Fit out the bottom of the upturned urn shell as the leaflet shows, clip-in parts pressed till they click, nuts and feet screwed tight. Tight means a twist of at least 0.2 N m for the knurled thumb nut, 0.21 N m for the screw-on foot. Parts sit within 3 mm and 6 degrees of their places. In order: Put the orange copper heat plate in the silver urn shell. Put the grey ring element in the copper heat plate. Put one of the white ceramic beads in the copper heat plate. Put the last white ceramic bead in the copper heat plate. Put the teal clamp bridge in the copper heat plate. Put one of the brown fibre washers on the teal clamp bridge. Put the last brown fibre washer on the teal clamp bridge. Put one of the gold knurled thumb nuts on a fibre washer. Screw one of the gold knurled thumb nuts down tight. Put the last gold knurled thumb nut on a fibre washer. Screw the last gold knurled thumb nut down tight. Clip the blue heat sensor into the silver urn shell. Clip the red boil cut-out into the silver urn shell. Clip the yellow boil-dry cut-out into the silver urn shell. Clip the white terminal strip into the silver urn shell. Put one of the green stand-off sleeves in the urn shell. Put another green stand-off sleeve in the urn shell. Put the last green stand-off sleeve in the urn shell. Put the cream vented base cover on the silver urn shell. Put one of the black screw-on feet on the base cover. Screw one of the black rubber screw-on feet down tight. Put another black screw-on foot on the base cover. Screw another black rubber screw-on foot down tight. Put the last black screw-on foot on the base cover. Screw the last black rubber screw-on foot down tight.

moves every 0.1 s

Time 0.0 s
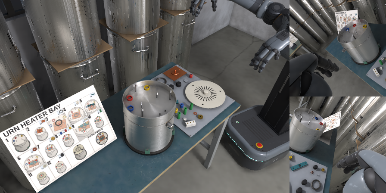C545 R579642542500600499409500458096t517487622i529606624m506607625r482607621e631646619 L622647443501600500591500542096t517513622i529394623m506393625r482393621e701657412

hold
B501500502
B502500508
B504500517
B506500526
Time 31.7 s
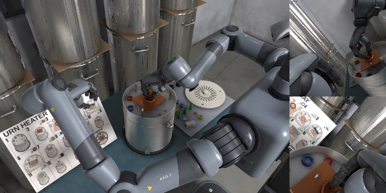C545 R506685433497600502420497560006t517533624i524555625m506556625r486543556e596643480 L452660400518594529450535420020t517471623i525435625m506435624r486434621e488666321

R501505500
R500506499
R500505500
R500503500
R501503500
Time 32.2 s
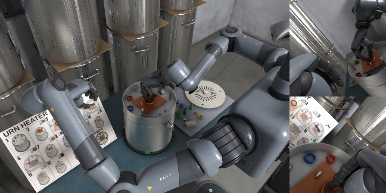C545 R506688433497600502420497560006t517533624i524555625m506556625r486543556e596644480 L452660400518594529450535420020t517471623i525435625m506435624r486434621e488666321

R501503500
R500504500
R500503500
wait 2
R500499500500500500500t502523492
hold
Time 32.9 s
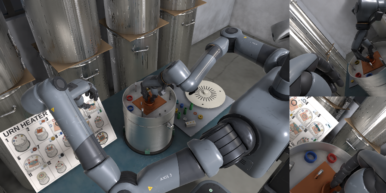C545 R506689433497600502420496560006t517533624i524555625m506556625r486543556e596645480 L453660400518594529450535420020t517471623i525435625m506435624r486434621e488666321

hold
R500499500
R500498500
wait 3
R501500500t502521492i499489495m500489494
Rt501510497i500495498m500495498
Rt500499500i500501500m500501500
hold
Rt500498500i500501500m500502500
R500500500t500498500i500502500
Rt500498500m500502500
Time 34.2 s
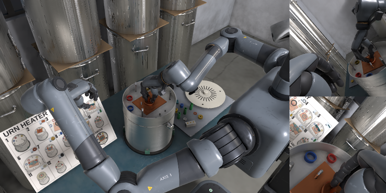C545 R506689433497600502420496560012t516530624i524558625m506558625r486543556e596645480 L452660400518594529450535420020t517471623i525435625m506435624r486434621e488666321

Rt500498500i500502500
Rt500499500
R501495500t500502500i500502500m500501500r500498504
R501488500i500502500m500502500r500497506
R502479507t501497500i501507500m500507500r500498507
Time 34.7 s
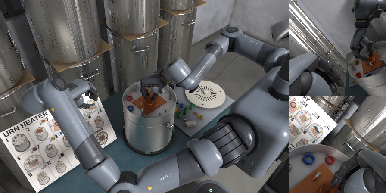C545 R506685434497600502420496560014t516530624i525561625m506561625r487541561e596644480 L452660400518594529450535420020t517471623i525435625m506435624r486434621e488666321

R504472518500500499500t500490500i501512500m500512500r500499506
R507476532499499499500t500485500i502516500m500516500r500500505
R510487543t500483500i502518500m500518500
R512494549500498500500t500482500i502518500m500518500e536495516
R513496550t500483500i502517500m500517500
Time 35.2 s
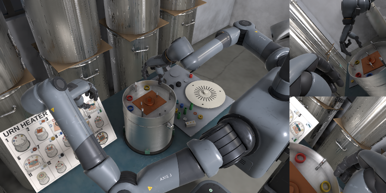C545 R511677455497600502418497558060t517509624i527585625m506585625r487540566e610640486 L453660401518594529450535420020t517471623i525435625m506435624r486434621e488667321

R512500550500499500500
R511506549499498499500m500506499
R511514548
R510521545500499500500
R510528542500498500500e522508502
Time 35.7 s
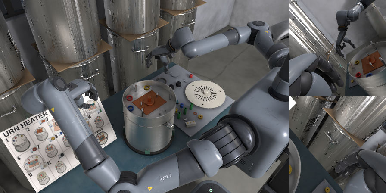C545 R517684481498600501417498555077t516500624i528594625m506594624r487540567e627642490 L452660400518594529450535420020t517471623i525435625m506435624r486434621e488667321

R509532539e519507501
R509535537500499500500
R508537535500499500500
R508537535500498500500
R508537536
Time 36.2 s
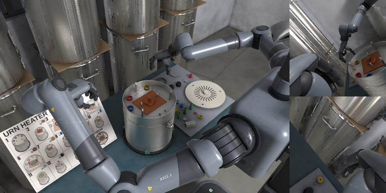C545 R522704501499600500415499552077t516500624i528594625m506594624r487540567e635648490 L452660400518594529450535420020t517471623i525435625m506435624r486434621e488667321

R508536536500499500500
R508536535500499500500
R509536535500499500500e501510498
R508536535500498500500e497509498
R507535534e492511498
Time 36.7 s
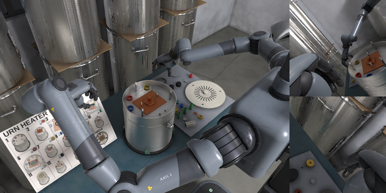C545 R527724521500600499413501550077t516500624i528594625m506594624r487540567e635655489 L453660400518594529450535420020t517471623i525435625m506435624r486434621e488666321

R507533533501499500500e492512497
R506526526e493510497
R505518518e494507498
R502509509
hold
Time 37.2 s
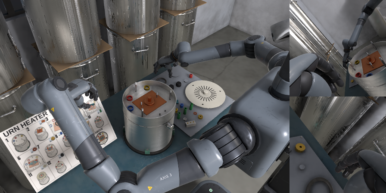C545 R529735531500600500413500549077t516500624i528594625m506594624r487540567e631659488 L452660400518594529450535420020t517471623i525435625m506435624r486434621e488667321

R500500500
hold
hold
R497504499500497500500
R494511497500494500500
R493518497500494500500
